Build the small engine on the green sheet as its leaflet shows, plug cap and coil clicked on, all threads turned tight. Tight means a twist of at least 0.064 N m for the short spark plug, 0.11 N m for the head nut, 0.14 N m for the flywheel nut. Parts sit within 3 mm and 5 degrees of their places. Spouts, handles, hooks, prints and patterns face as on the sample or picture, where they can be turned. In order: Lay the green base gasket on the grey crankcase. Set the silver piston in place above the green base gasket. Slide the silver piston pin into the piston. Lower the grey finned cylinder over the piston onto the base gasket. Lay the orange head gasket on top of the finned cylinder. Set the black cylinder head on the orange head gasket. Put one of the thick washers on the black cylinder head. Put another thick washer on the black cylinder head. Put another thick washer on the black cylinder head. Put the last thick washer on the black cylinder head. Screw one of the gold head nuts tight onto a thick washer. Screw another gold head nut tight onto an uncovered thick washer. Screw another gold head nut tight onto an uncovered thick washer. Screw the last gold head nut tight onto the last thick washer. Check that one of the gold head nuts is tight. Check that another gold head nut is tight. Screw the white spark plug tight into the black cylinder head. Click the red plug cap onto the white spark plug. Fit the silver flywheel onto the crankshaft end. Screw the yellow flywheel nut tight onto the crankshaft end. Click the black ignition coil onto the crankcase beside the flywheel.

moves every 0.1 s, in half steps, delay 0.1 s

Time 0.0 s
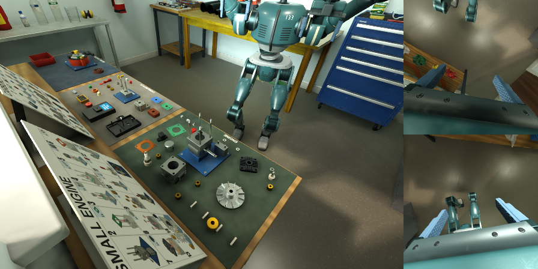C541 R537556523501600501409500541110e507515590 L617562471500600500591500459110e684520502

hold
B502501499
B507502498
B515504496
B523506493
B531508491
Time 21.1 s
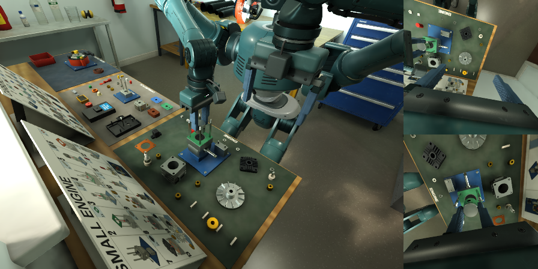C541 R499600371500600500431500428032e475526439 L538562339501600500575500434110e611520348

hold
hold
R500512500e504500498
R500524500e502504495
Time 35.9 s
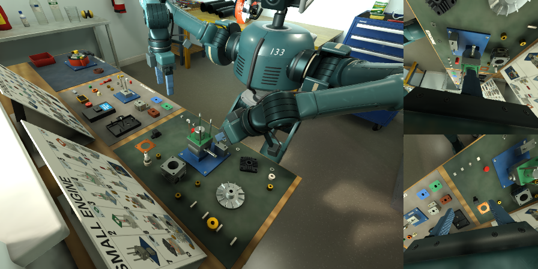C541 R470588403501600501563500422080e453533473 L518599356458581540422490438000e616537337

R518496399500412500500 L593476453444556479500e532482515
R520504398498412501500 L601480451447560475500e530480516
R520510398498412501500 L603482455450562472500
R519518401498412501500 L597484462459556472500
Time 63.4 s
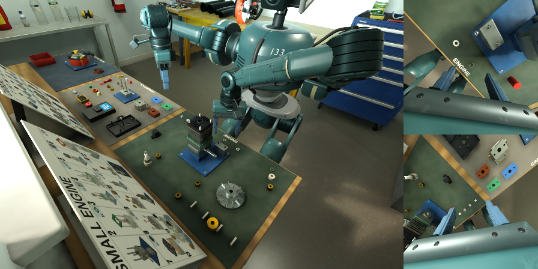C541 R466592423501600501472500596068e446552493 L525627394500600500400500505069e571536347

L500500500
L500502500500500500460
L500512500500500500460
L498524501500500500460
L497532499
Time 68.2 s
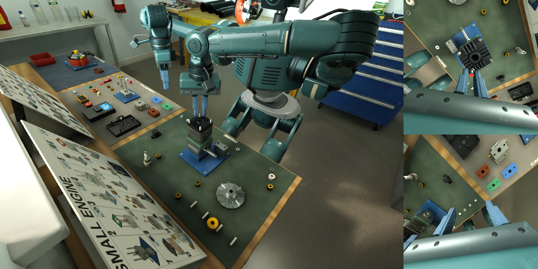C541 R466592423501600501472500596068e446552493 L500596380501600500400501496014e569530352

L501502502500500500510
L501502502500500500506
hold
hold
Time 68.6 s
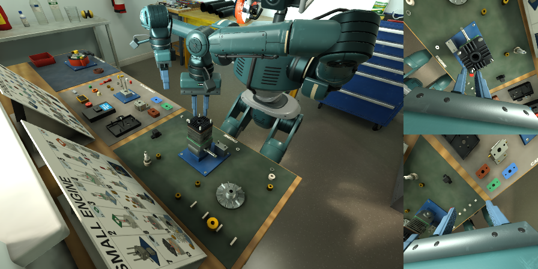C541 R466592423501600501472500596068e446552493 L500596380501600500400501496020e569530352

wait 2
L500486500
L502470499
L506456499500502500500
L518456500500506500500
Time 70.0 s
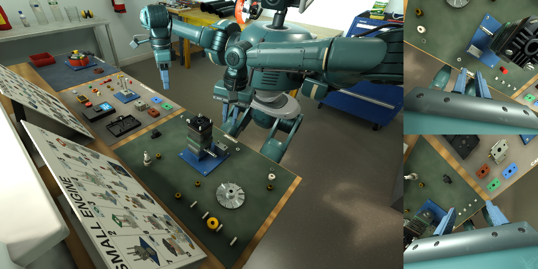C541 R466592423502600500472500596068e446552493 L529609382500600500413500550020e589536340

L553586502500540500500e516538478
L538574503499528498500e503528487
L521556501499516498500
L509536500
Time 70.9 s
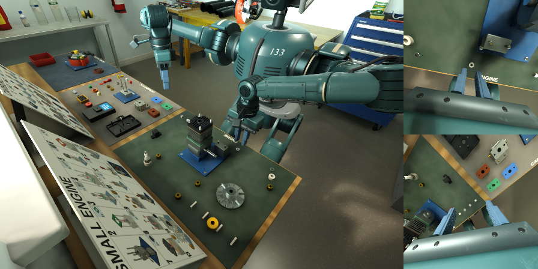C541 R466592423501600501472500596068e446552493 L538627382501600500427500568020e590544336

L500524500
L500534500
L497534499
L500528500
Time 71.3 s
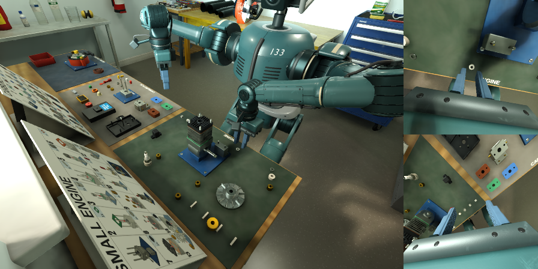C541 R466592423501600501472500596068e446552493 L538632382501600500427500568023e588548335

L500518500
L500510500
hold
hold
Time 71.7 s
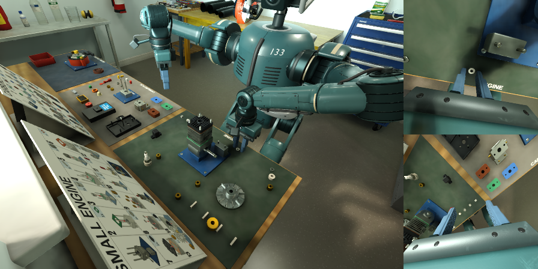C541 R467592423501600501472500596068e446552493 L538635382501600500427500568023e587549335

L499502498500498500488
hold
hold
L500502500500500500500
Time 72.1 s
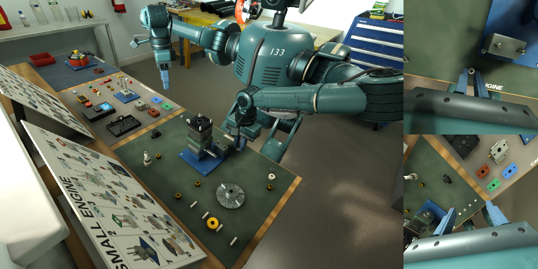C541 R466592423501600501472500596068e446552493 L538635382500600500426500568014e587549335

hold
L500502500500500500495
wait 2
L500484500
L497462499500502500500
L488430495500514500500
L474408488500530500500
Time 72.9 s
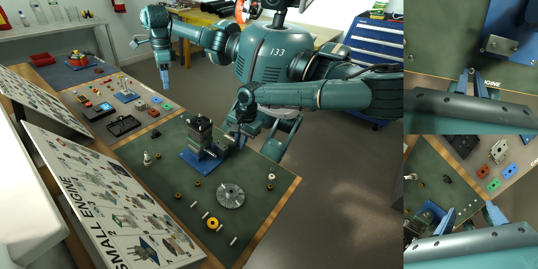C541 R466592423501600501472500596068e446552493 L537628382500600500429500570014e589546335

L458390483500546500500e510456515
L446386478500556500500e499460516
L438384475500562500500
L435390473500560500500
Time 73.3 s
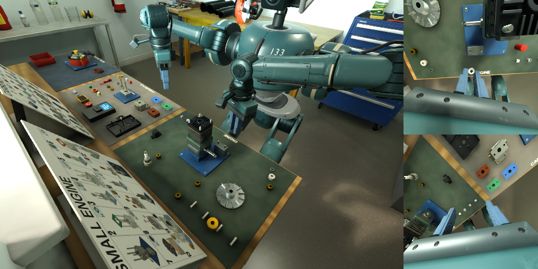C541 R467592423501600501472500596068e446552493 L526604377500600500459500591014e589538338

L433402473500556500500
L435422474500548500500
L449458479500534500500
L461488484500518500500
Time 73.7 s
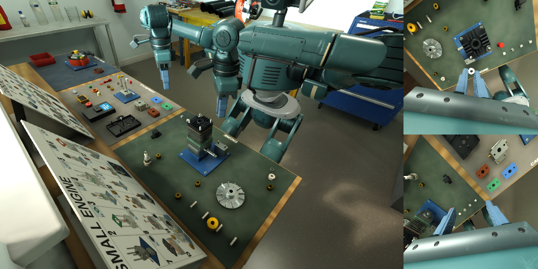C541 R466592423501600501472500596068e446552493 L515589372500600501490499599014e584536341

L477512489498508501500
L489522496
L499520498
hold
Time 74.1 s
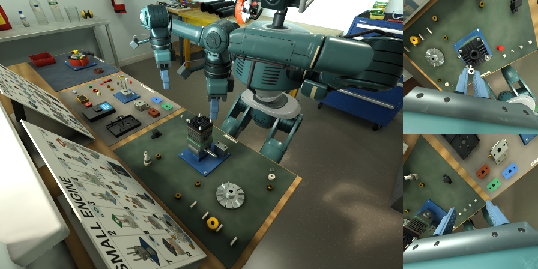C541 R466592423501600501472500596068e446552493 L510591371500600500496500600014e579537342

hold
hold
L500504500
L500508500500502500500
L500512500
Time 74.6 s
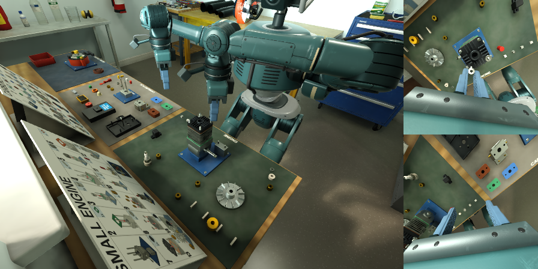C541 R466592423501600501472500596068e446552493 L511592371500600500496500600014e580538342

L500512500
L500512500
L500512500
L500512500
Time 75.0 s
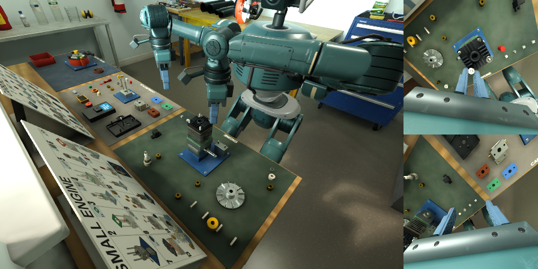C541 R466592423501600501472500596068e446552493 L511594371500600500497500600014e579539341

L500510500
L500506500
hold
hold
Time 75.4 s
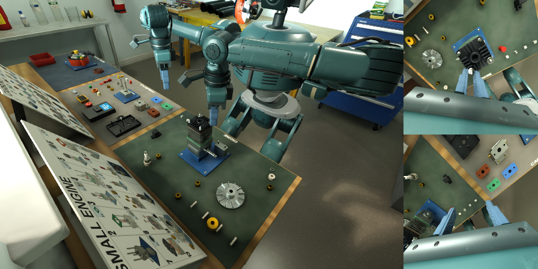C541 R466592423501600501472500596068e446552493 L511596371500600500497500600014e579540341

L500500500502500499510
L500500500502500499506
hold
hold
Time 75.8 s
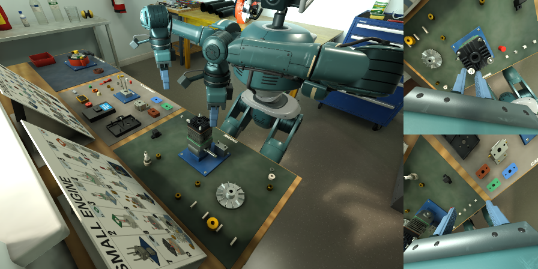C541 R466592423501600501472500596068e446552493 L511596371501600501497499600020e579540341

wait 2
R513510498500500500460 L500484500
R529524492500498500460 L502468499
R554548484501492502460 L512456494
R576570477501484502465 L527458482e533478499
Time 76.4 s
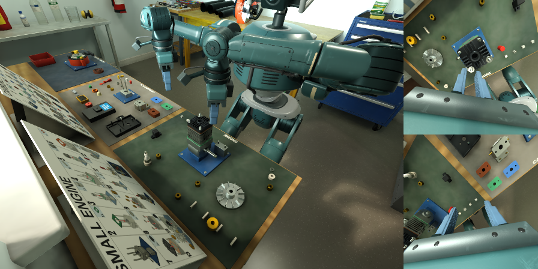C541 R470595422501600500471500596053e445553490 L511592371501600501497499600020e580538341

R585586477500480500500 L554466461
R583592478500482500500 L579480444
R567590482500484500500e498522438 L598496432500500500500
R548584485500486500500 L605506429
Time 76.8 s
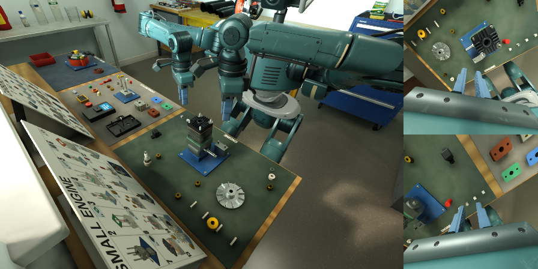C541 R487613418500600501459499591022e444557476 L524586362500600501496499600020e598538337

R523562493 L605514429
R510540497 L602518431e613534492
R502518499 L590520439
L576518450
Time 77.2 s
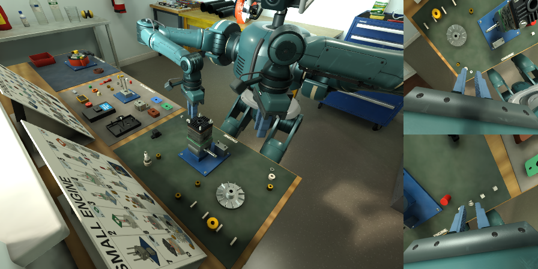C541 R492625416500600502454499589022e444561472 L545589347500600501496499600020e621545335

L552514465
L531510477
L513504491
hold
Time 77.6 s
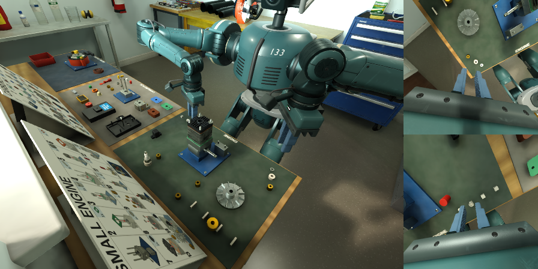C541 R492625416500600501455499589022e444561472 L554591341500600501496499600020e628549335

hold
hold
R500512500
R500524500499498498500
R500534500
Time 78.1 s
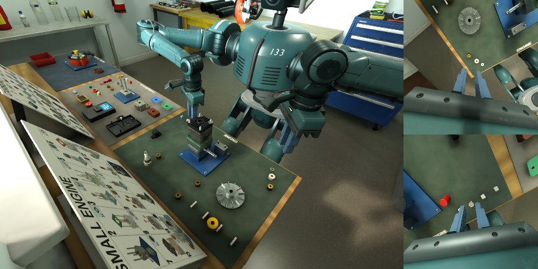C541 R492626416500600501454499589022e444562472 L555591341500600501497499600020e628549336

R498536501
R501530502
R500520500
R500510500
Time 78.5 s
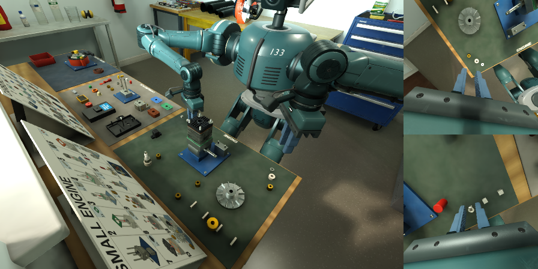C541 R492633416501600501454499589022e444565472 L555591341500600501496499600020e628549336

hold
hold
R500500500500500500488
hold
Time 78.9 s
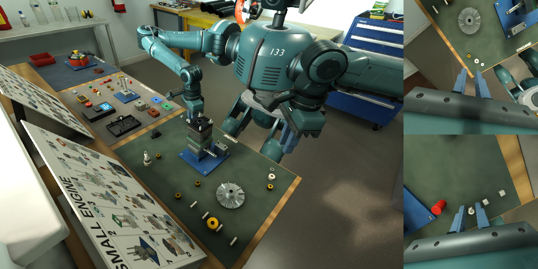C541 R492634416501600501454499589022e444566472 L555591341500600501496499600020e628549336

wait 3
R500500500500500500497
R500500500500500500497
R500500500500500500497
R500500500500500500497
R500498500500500500497
R500486500500500500497
R500468500500500500497
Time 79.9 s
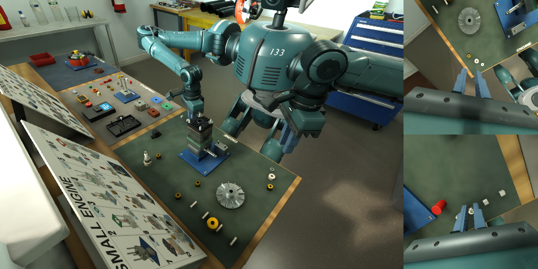C541 R492633416501600501454500589013e444565472 L555591341500600501496499600020e628549335

R500446496500504500497
R500430487500508500497e506460495
R499418462500522500497e511450477
R498412438500536500497
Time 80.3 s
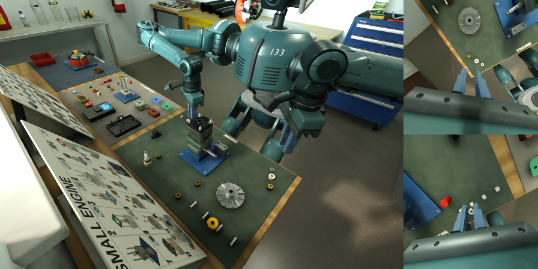C541 R492621414501600501458500591013e445558470 L555591341500600501496499600020e628549336

R498412420500544500497
R498416411500544500497
R496422403500536500497
R496428399500526500497
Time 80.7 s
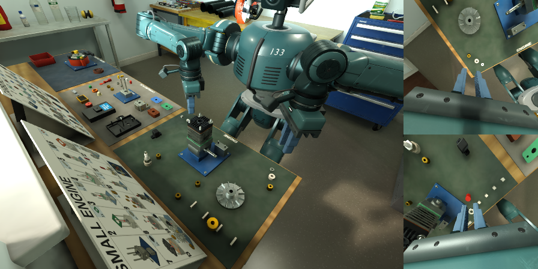C541 R491606400501600501483499599013e449551461 L555591341501600501496499600020e628549335

R498440403500514500497
R496450408500506500497
R497466423498502501497
R497482441498500501497
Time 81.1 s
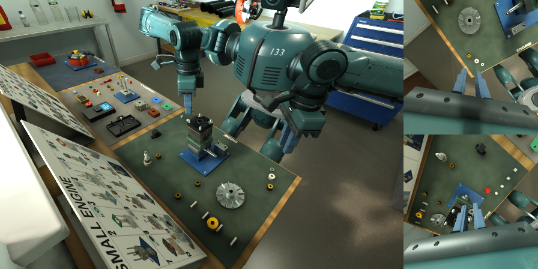C541 R490591377501600501496499600013e459544443 L555591341501600501496499600020e628549335

R498500465498498501497 L500500500
R498514483500498500497
R498514496500500500497
R499506498498500501497
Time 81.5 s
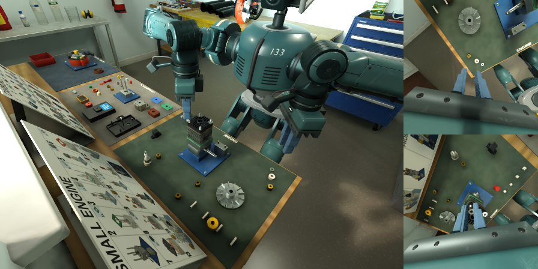C541 R490592371500600501496499600013e461545439 L555591341500600501497499600020e628549336

R500500500498500501506
R500500500
hold
R498504501
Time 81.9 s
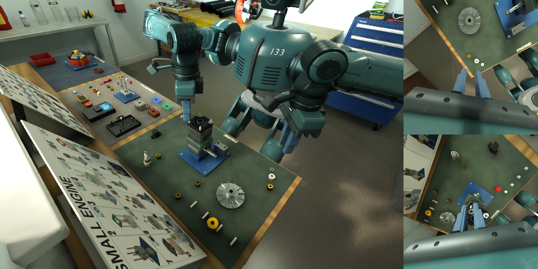C541 R490592371500600500496500600013e461545439 L555591341500600501496499600020e628549336

R498510501500502500500
R500512500
R500512500
R500512500
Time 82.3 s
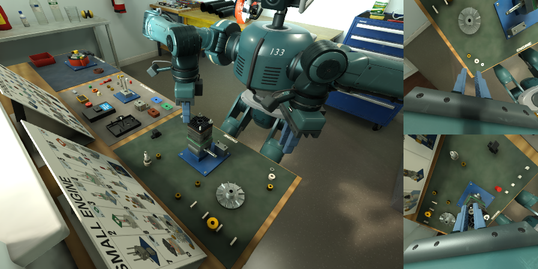C541 R489594371500600500496500600013e461546439 L555591341500600501496499600020e628549336

R500512500
R500512500e500498500
R500510500
R500506500
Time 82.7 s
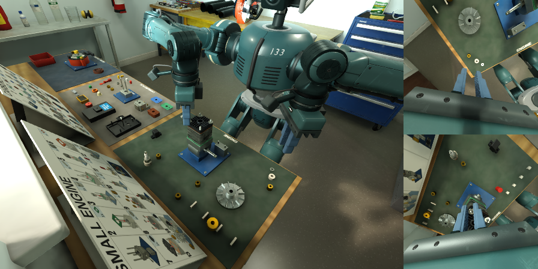C541 R489596371500600500497500600013e461546439 L555591341500600501497499600020e628549336

hold
hold
R500504500502500499510
R500504500502500499507
hold
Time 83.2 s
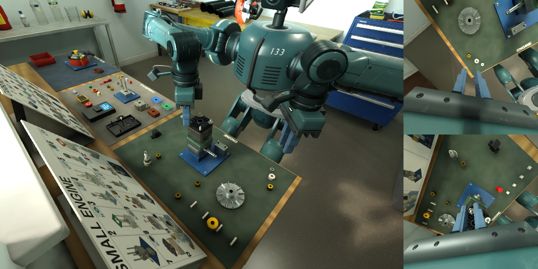C541 R489596371500600501497499600019e461546439 L555591341500600501497499600020e628549335

hold
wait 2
R500484500 L504512507500496500503
R499464503 L508526516500486500500
R494444514 L514544527500462500500
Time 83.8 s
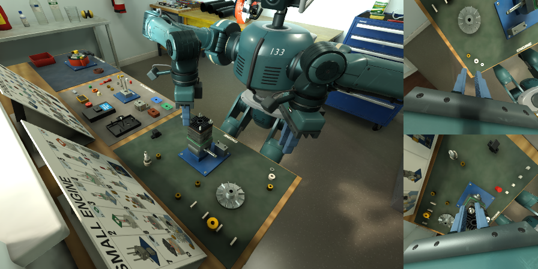C541 R489594371501600501497499600020e461546439 L555593342501600501494499600023e629549336

R486438534 L515558535500438500500
R469446567 L516570541500422500500
R455462597 L518574540500414500500e513514503
R445484617 L517576538499412498500e509512500
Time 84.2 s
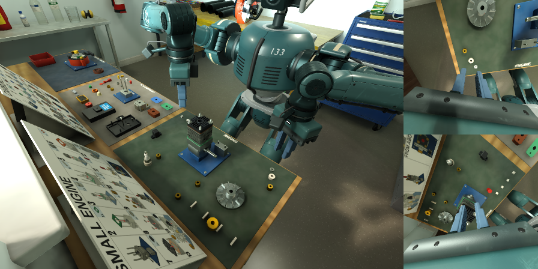C541 R484582384500600501497499600020e456541451 L559608350500600501444500583023e633554336

R443502623500500500500 L515574535500414500500e502518499
R442516626 L512572528500426500500e500520496
R443526623 L510564520500442500500
R450534610 L505548511500466500500
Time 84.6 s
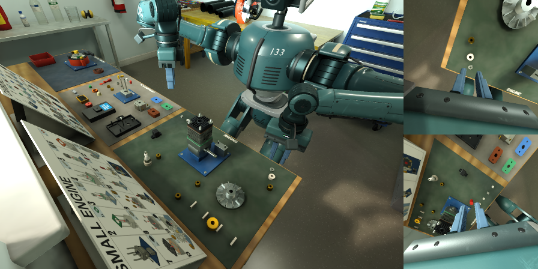C541 R472585409501600500496500600020e447546477 L562622356501600500410500544023e633557335

R460538590e492534598 L502532504
R473534561e499524568 L500516500
R485526532
R495514512
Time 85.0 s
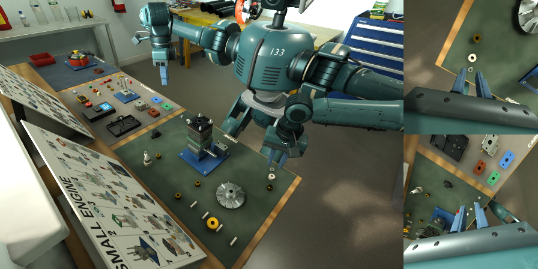C541 R467591423501600500496500600020e446552492 L562626357500600500408500539023e633559335

R497506504
hold
hold
L500512500
L500526500
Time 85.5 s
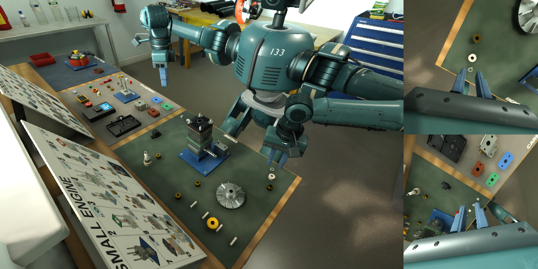C541 R466592423501600501496499600020e446552493 L562626357500600500408500539023e632559335

L500536500500498500500
L499536498
L499528498
L500520500
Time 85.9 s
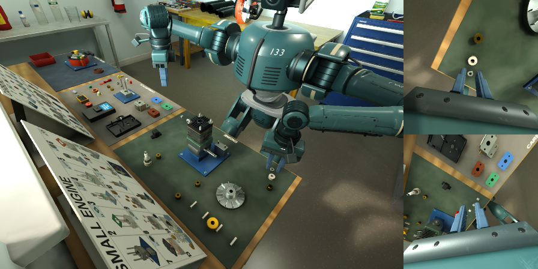C541 R466592423501600501496499600020e446552493 L562633357500600500408500538023e631562334

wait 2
L500502500
hold
L500502500500500500488
hold
